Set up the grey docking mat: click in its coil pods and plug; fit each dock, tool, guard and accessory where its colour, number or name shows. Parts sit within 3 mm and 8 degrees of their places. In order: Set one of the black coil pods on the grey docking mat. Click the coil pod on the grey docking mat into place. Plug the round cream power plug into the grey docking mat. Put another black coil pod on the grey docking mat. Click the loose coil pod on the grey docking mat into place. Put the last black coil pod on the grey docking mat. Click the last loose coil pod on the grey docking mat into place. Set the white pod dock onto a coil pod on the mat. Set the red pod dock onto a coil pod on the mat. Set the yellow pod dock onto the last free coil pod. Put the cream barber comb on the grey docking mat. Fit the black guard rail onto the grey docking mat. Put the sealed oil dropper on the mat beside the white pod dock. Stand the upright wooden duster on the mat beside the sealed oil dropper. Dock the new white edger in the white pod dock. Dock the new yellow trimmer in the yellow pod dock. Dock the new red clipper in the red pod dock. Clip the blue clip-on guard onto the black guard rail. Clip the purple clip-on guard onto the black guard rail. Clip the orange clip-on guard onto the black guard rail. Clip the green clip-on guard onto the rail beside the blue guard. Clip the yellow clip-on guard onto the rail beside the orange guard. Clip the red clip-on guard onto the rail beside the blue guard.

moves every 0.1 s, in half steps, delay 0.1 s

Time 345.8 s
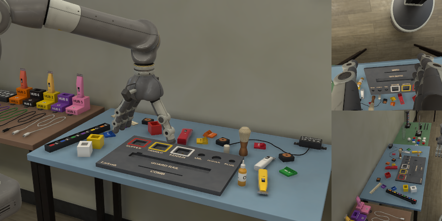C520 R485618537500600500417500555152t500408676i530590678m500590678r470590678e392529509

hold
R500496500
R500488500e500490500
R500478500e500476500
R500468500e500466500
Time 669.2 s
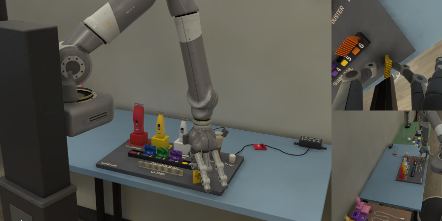C520 R530670568500600501535501406030t500472676i530624657m500526678r470625657e499508576

hold
Rt500506499m500496500
hold
Rm500496500
Rt500505500m500496500
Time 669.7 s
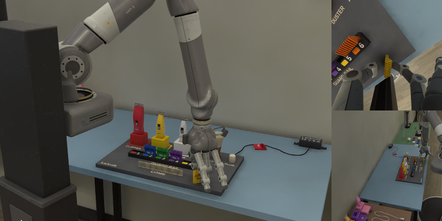C520 R530670568500600501535501406024t500476676i530624657m500523678r470625657e499508576

Rt500504500m500496500
Rt500504500m500496500
Rt500504500m500496500
Rt500504500m500496500
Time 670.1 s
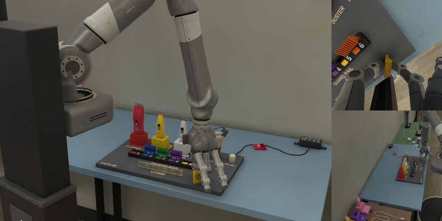C520 R530670568500600501535501406014t500481676i530624657m500518678r470625657e499507576

Rt500504500m500496500
Rt500504500m500496500
Rt500501499m500498499
Rt500502499i500495504m500495498r500495505
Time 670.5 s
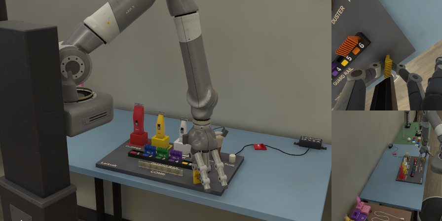C520 R530670568500600501535501406007t500484676i530624657m500515678r470625657e499507576

R500492500i500493506r500493506
R500476500t500504499i500492506m500494498r500493506
R498454511500508500500i500492506m500495498r500493506
R493428531499522502500i500492506r500492506
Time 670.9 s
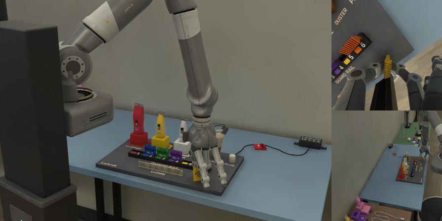C520 R530667568500600501534501406006t500485676i530617663m500514678r470618663e498506577

R487424555500538504500i500493505r500494504
R482442578501554506500i500492505r500498502e432474564
R482462590500564507500r500497502
R479486600499572509500
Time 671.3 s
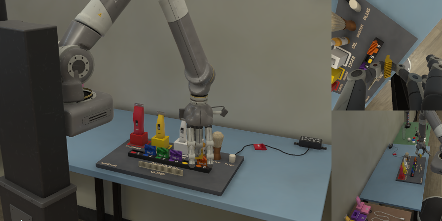C520 R527652582498600502501502400006t500485676i530608669m500514678r470612667e483497588

R479510600500568507500r500498501
R485540563501542506500r500499501
R495560523501518503500r500498501
R502556501
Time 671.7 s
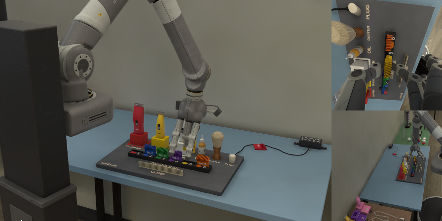C520 R523657599494600503461500408006t500485676i530606670m500514678r470610669e476502604

R500540500r500500499
R498518499r500499500
Rr500498501
hold
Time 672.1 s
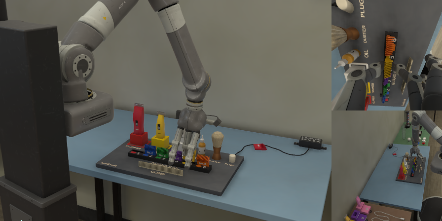C520 R523664599494600503460501408006t500485676i530606671m500514678r470607670e482508606

R500500500
hold
R500502500504500498500
R498504499509502496500
R498504499510502495500
